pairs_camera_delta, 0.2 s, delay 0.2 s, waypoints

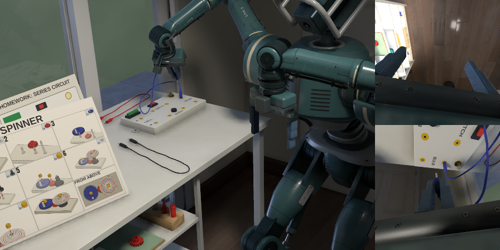R -42 -185 2044, 24 54 81, -96 1 28, 11. L 211 27 1380, 6 91 41, 63 29 -72, 110. Base. Camera 1615, -6 -91 -41

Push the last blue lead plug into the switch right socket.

R: position x=-21 y=+46 z=+38 rotation rx=+1.6 ry=+0.9 rz=+5.1 grip=-10 | base forward=-1 left=+0 turn_left=+0.0
